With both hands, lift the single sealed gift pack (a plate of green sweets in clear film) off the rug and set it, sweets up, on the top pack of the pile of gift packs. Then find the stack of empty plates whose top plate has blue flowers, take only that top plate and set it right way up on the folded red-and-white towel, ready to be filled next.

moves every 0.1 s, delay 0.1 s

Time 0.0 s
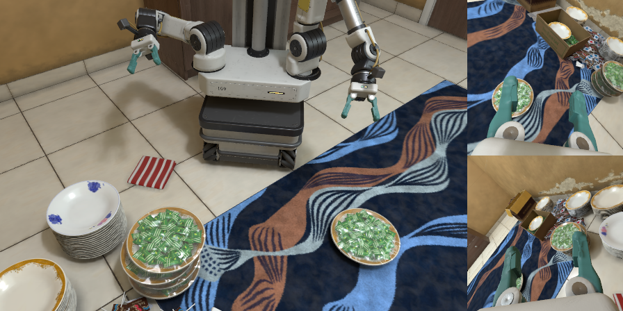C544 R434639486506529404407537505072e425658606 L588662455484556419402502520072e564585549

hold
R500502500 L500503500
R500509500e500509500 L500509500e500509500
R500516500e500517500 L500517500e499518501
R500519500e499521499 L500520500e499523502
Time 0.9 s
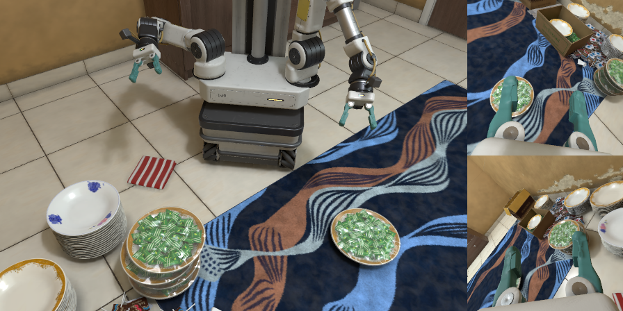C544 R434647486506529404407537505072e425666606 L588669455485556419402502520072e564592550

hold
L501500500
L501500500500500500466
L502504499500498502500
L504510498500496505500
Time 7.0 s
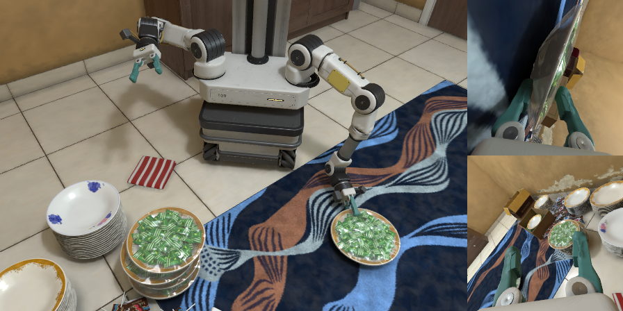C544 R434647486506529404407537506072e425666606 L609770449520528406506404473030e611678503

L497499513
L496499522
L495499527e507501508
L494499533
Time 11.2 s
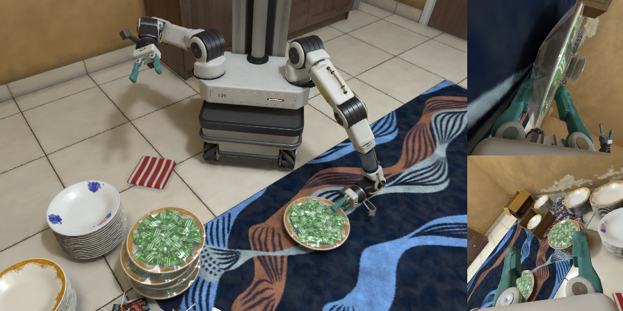C544 R434647486506529404407537505072e425666606 L590769455419528449477404485029e596686495

R504508490502496506500
R508513485503494510500e488496485
R511519479504491514500e483499478
R515525474504488517500e481498472
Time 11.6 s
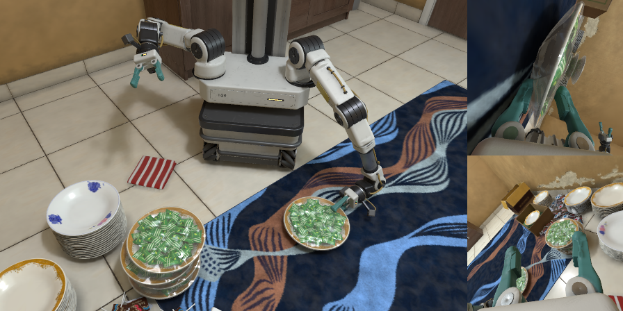C544 R436651482509532406404528500072e422665603 L590769455419528449477404485029e596686495

R520531470505485521500e479496466
R526537468505482525500e480492460
R532544466505479530500e480493452
R538549465504475534500e482491446
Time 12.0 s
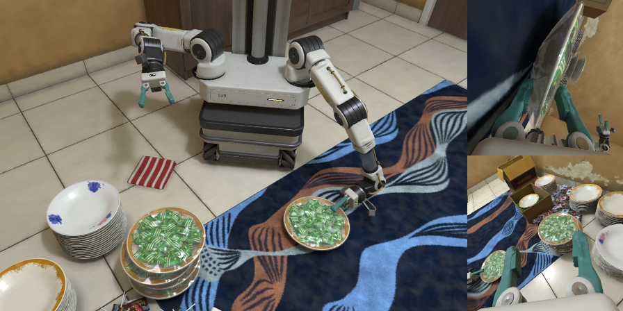C544 R444664470517542411402500481072e415663590 L590769455419528449477404485029e596686495

R544556467503471538500e484493440
R551559470502468542500e489492434
R555563475500464545500e496492430
R559565480498460548500e504491425
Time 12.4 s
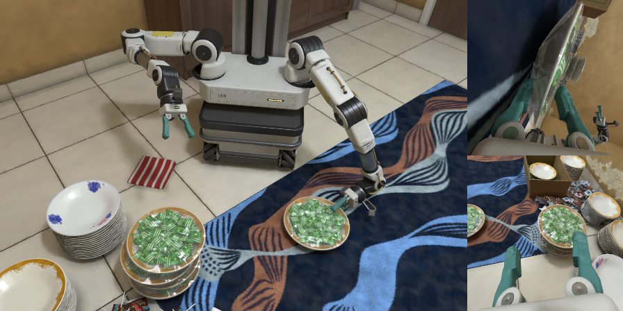C544 R461685457524557421428456446072e408661568 L590769455419528449477404485029e596686494

R561567486495456551500e512489424
R561566493492452552500e521490425
R559564498489448554500e529488427
R556559503485446554500e536489432
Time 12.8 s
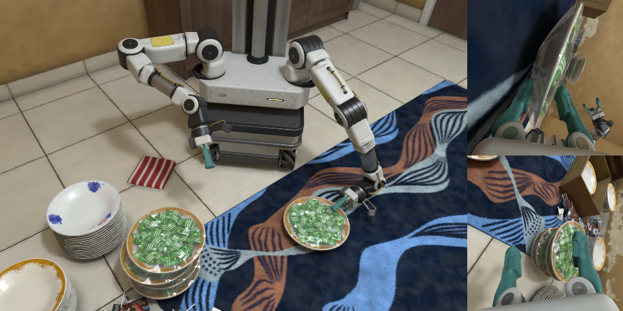C544 R484711451525569432509429430072e412657540 L590770455419528449477404485029e596686495

R554554506482443554500e545487435
R551549508479442553500e551488441
R548542509477441552500e556489448
R546534509474440551500e559487456
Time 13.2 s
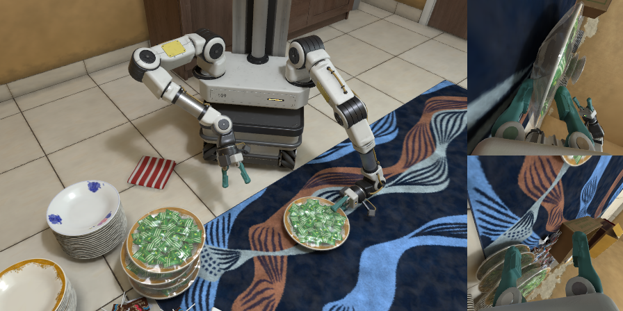C544 R504732453525571434588455486072e428653514 L590770455419528449477404485029e596686495

R544527509472441548500e564487463
R542520509471443544500e563487472
R541515509471445540500
R540510509471448537500
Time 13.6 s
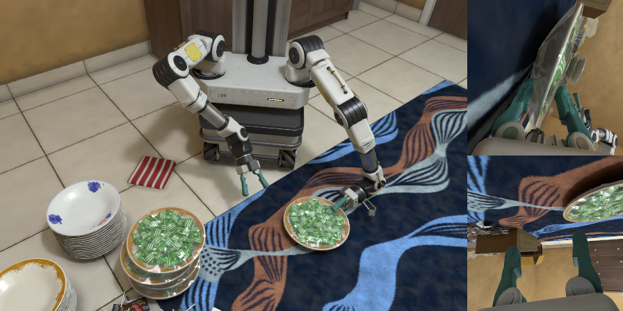C544 R523743457538563432568531566072e457648498 L590769455419528449477404485029e596686495

R538505508471451533500e555489492
R536502509472455529500e551490496
R534499509473459525500e547490500
R530498509475464521500e541491503
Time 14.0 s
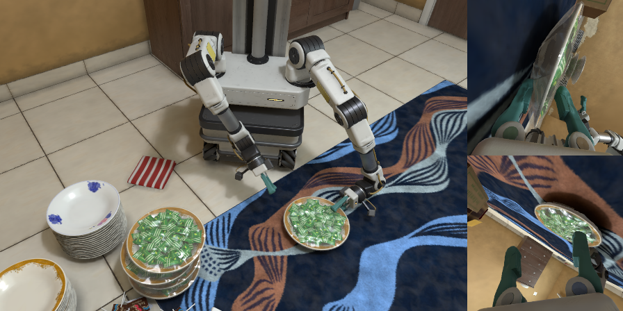C544 R536745459552557437509570571072e472645495 L590769455419528449477404485029e596686495

R527497509478469518500
R522497508482475514500
R518496507486480511500
R513497505489485507500
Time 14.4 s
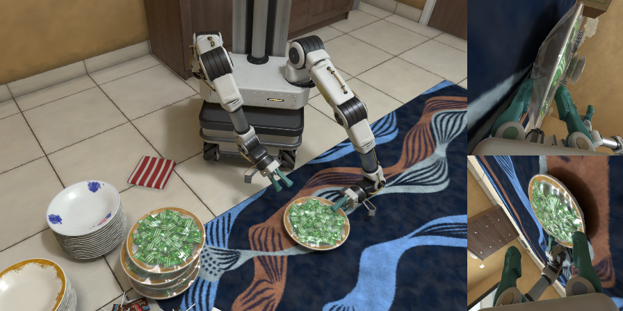C544 R546744462564554445467584544072e486642497 L590769455419528449477404485029e596686495

R507498503494491504500
R503499502497496502500
hold
hold
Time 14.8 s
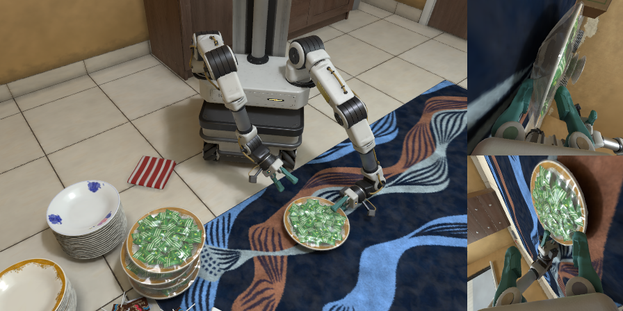C544 R549744464567553448458585532072e490642498 L590769455419528449477404485029e596686495

hold
hold
hold
R500498500
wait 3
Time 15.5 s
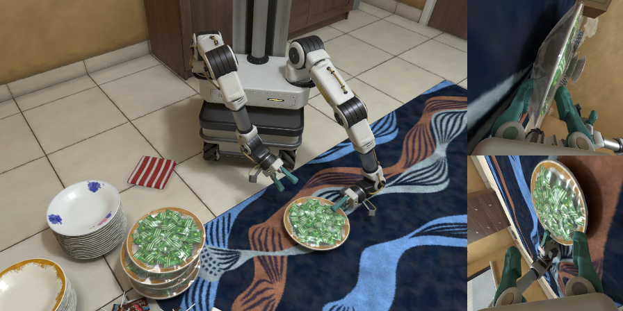C544 R549743464567553448458585533072e490641498 L590769455419528449477404485029e596686495

R499506500500500500466
R499514500
R499523500
R499529500499500498500
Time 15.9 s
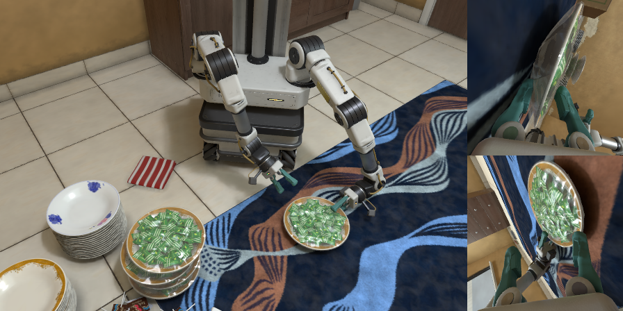C544 R548748463567553448458585533071e490646497 L590769455419528449477404485029e596686495

R498533501495500493500
R497535501491500488500
R498534501489500486500
R502531499490500487500
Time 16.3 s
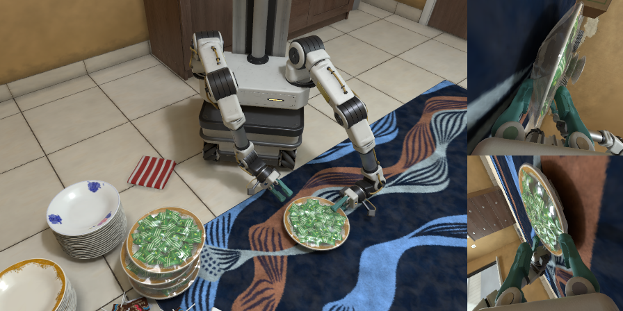C544 R548760463572542444467591526038e490659495 L590769455419528449477404485029e596686495

R507523495492500490500
R512516491495500493500
R516509487
R518504486499501499500
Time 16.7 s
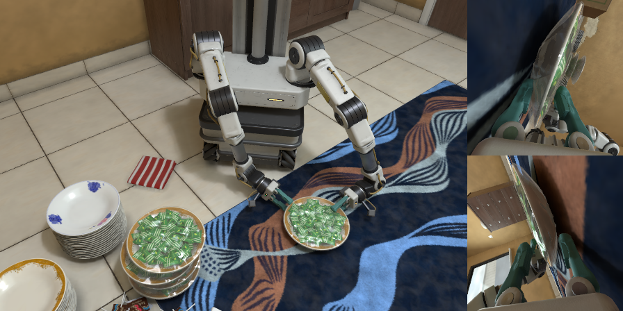C544 R552769460576528441478596517038e491679498 L590769455419528449477404485028e596686495

R517500487
R513499490
R508499494
hold
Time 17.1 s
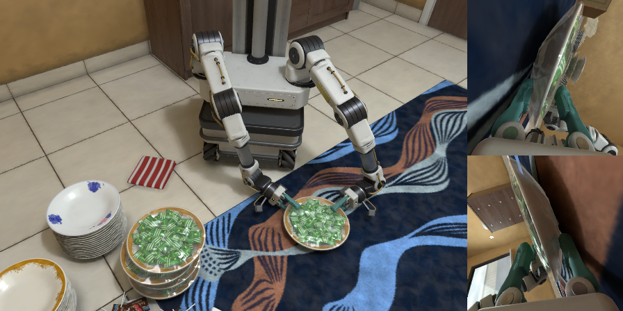C544 R557769457576528441478596517038e494681499 L590769455419528449477404485028e596686495

hold
hold
R500499500500500500462
hold
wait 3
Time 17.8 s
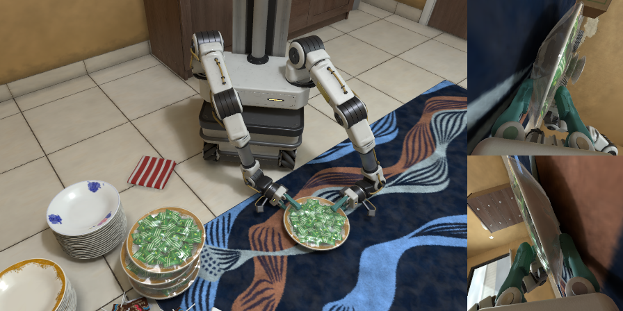C544 R557770456576528441478596517030e494681499 L590770455419527449477404485029e596686495

hold
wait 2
R497493499 L497494499500501500500
R493486498 L493487497
R489477496 L489478495
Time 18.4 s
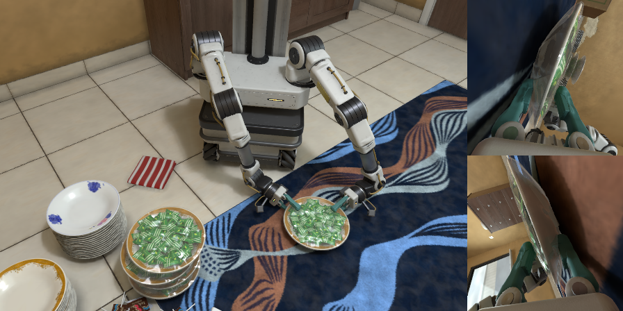C544 R557769456575529441478596518030e493679498 L589769455418527449477404485028e596684493

R487473496499501499500 L487473495
R484467495 L484467494500502500500
R481463494499501499500 L481463493
R474459491 L474460490499502500500e485459487
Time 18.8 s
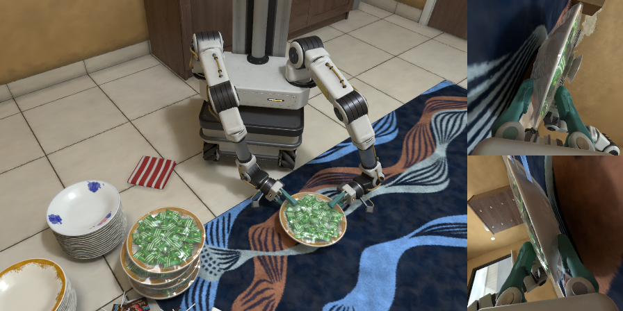C544 R551758455575529440478596519030e489667495 L584759453418528450477404485028e591671487

R468459489498501500500 L468460488499503500500
R461461487498502500500e475462498 L461461486
R456464486e472467500 L456464486
R452467484499501499500 L452466484499502500500
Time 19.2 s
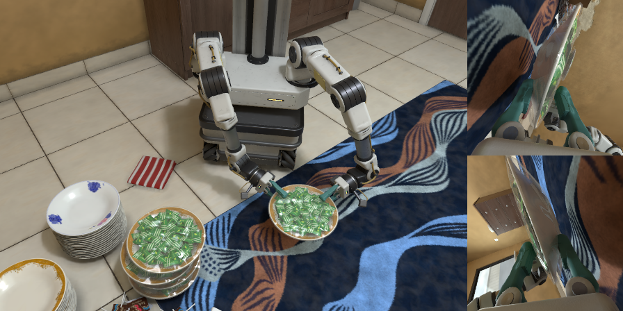C544 R538744451573528438479596519030e480652494 L571744448417528452476404485028e582655484

R450469483499501500500 L450469483
R449472483 L449472483499503501500
R448474483499502500500 L448473483
R448476483 L448475483499502500500
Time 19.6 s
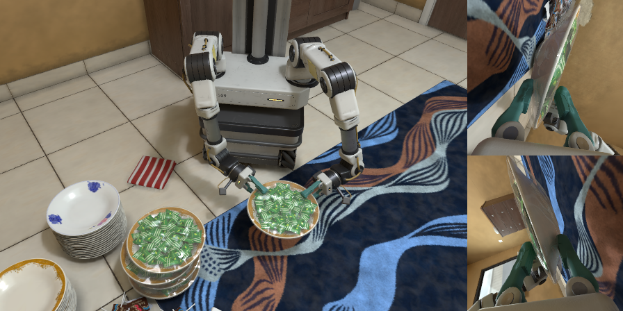C544 R519733445573528438480596518030e471642496 L552733442416528453476404485028e572644483

R447476482500502500500 L447475483499502500500
R448476482500502501500 L447476483499503500500
R448476482 L447476483
R449476483499503501500 L448476482498503500500
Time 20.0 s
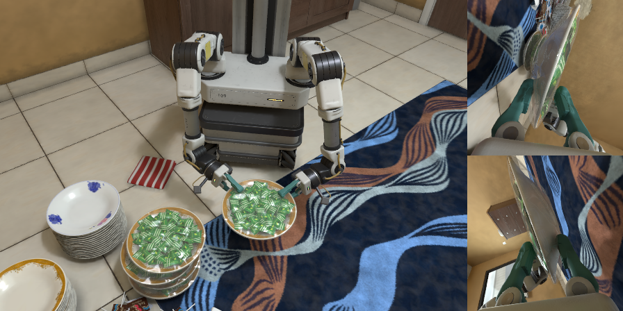C544 R499724439572527436481596519029e463635500 L532725435415528455476404485028e562636486

R448477483499503501500 L447476482498504500500
R448479483499504501500 L447479481499504500500
R447483483 L446483481499504501500
R447489482499503501500 L445488480499503501500
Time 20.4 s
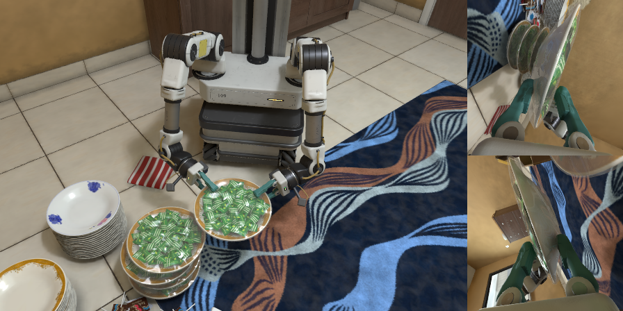C544 R481717434570527434481596520029e458633502 L514718429414529458475404486028e556633487

R446495482499503501500 L445494480498503500500
R447499482500504501500 L445498481499503500500
R449500483500503501500 L448500482499503501500
R453501485500503501500 L452500484499503501500
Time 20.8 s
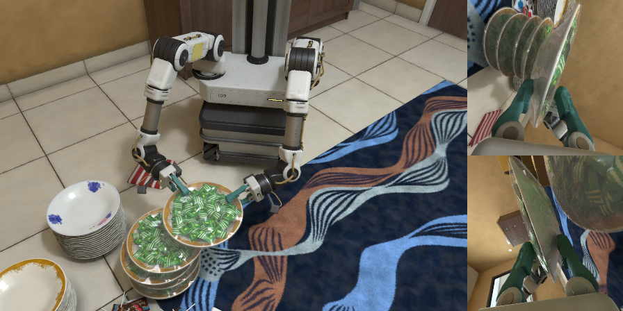C544 R458715427567527431482596521029e450639502 L490716420412529462474404487028e545639487

R458502486499502501500 L457501486
R465505488499502501500 L463504488
R470507489 L469507490498501500500
R477509491 L475508492
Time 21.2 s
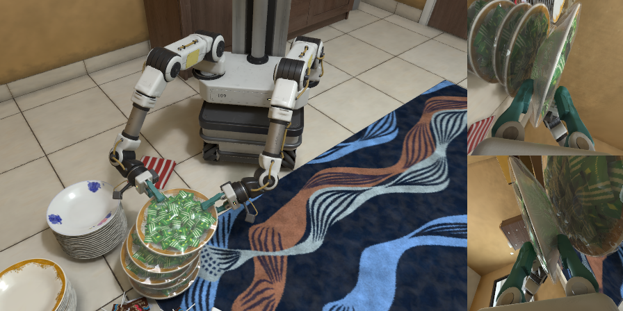C544 R444716422566527430482596521029e445646503 L476717415411528463474404488028e541646487

R482509493 L481508494
R491509496500501501500 L489509496499501501500
R497509498 L496509498
R501507499 L500507500
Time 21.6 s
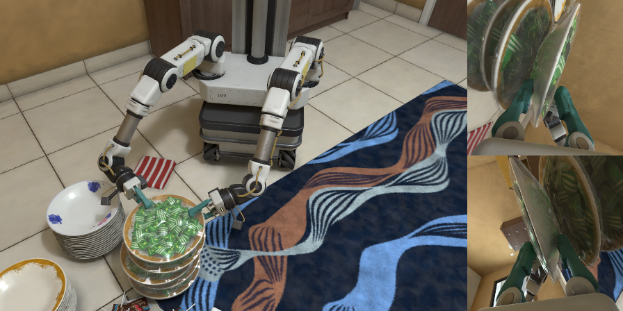C544 R436720420565527429482596521029e442656503 L468721413411528464474404488028e537655487

R501505499 L500504500
R501503499 L500503500
hold
hold
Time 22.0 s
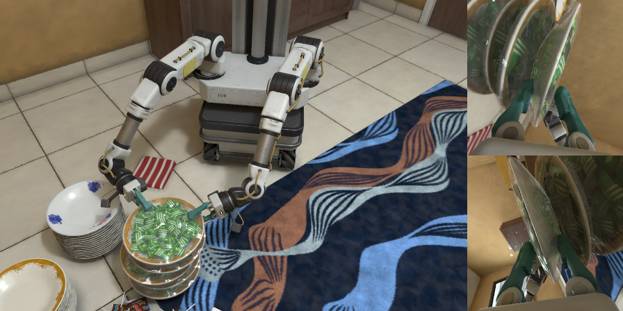C544 R436723420565527429482596520029e441658503 L468723413411527464475404490028e537658487

hold
R502501500500500500510 L501501501501500500510
R502501500500500500507 L501501501501500500508
hold
L501501500
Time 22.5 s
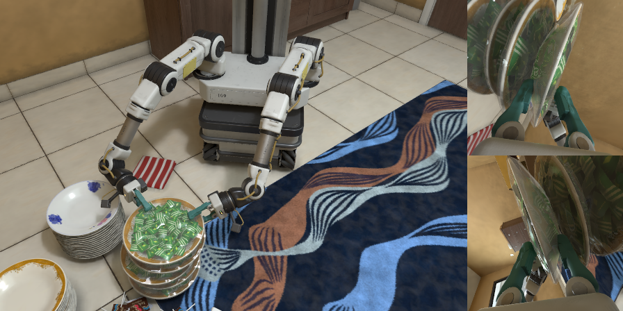C544 R436723420565526429482596520032e441659503 L468723413411528464474404490035e537658487

R501499500
hold
R496498505 L505498502
R489497513 L513498506
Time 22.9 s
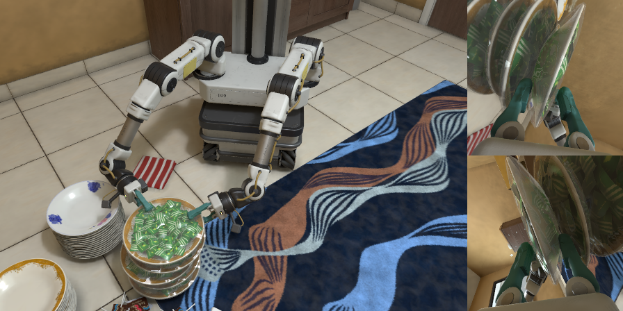C544 R436723420565527429482596520036e441658503 L468724413411528464474404489036e537658487

R479495523 L524495510
R471492532501501501500 L533493513
R465491536503504501500 L535487513500500498500
R464492535505509502500 L531479512501500496500
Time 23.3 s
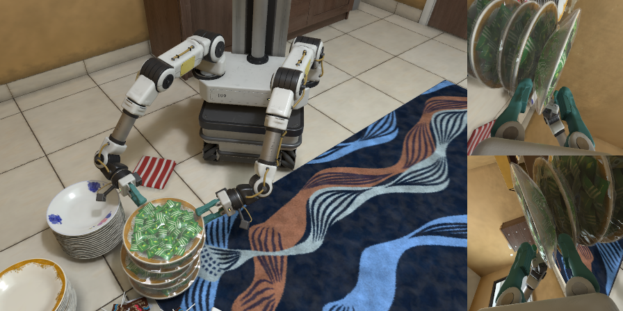C544 R427722429564528428482596521036e437653506 L477722417411528464474404489036e541648486

R466496531508514503500 L523474510502501494500
R470498525510516504500e497471510 L517473507503501493500
R474499521511517504500 L512477505503500493500
R476500520511517503500 L509482504503500494500
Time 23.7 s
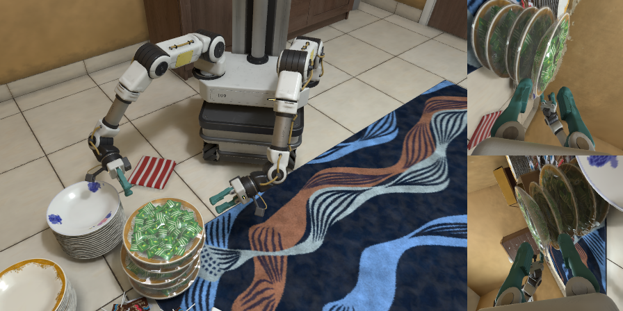C544 R415720440549538422483592534036e436642510 L486713420413536465467407487036e543634490

R475500522510518504500 L506488503502500496500
R473501524510517504500
R470502526511517504500
R469504527511518504500
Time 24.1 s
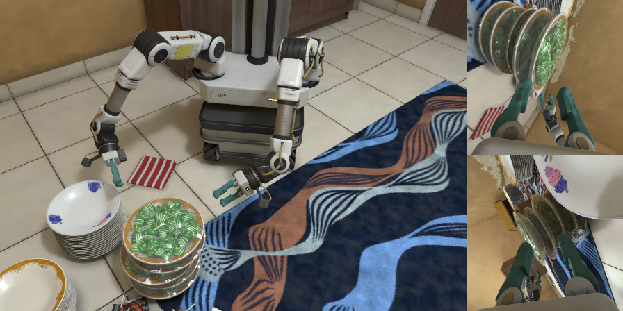C544 R406721448531549419488587548036e437635512 L488709421415540465463409485036e543631492

R469506528511518504500
R469508528510517504500
R470513527510516503500
R471517526510516503500
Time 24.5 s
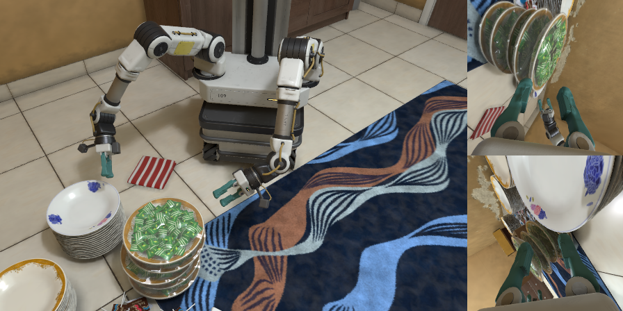C544 R394724459510562422497579562036e438631514 L488709421415540466463409485036e543631491

R478524521508513503500
R488528512
R496528504
R500523500
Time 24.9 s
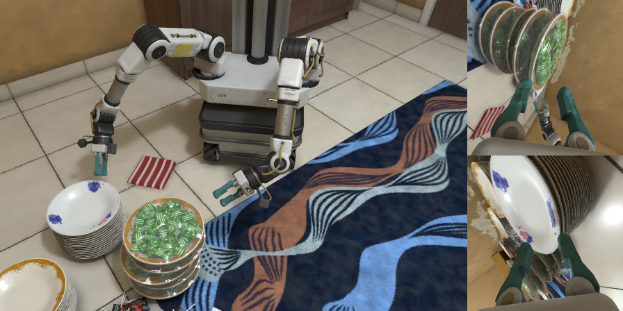C544 R386734467495569428506572569036e435637513 L488709421415541466463409485036e543631491

R501515500
hold
R500500500500501500500
hold
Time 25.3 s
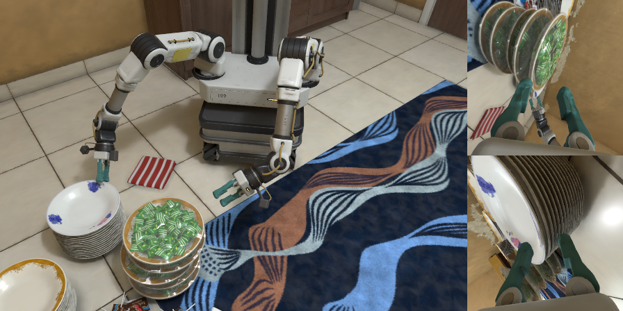C544 R385739467495569428505572569036e434640513 L488709421415541466463409485036e543631491

hold
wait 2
L500498500
R501498500
hold
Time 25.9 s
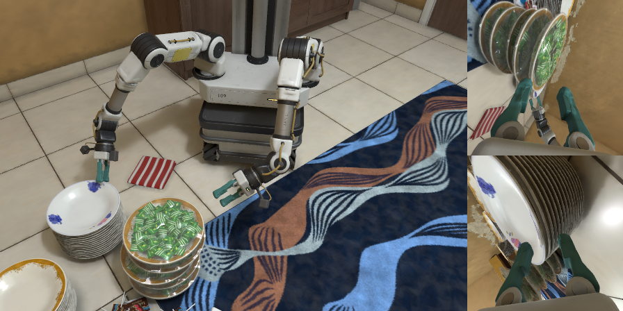C544 R385739466494569428506572569036e434640512 L488709421415540466463409485036e543631491

hold
hold
R500504500
R500509501
R501511502
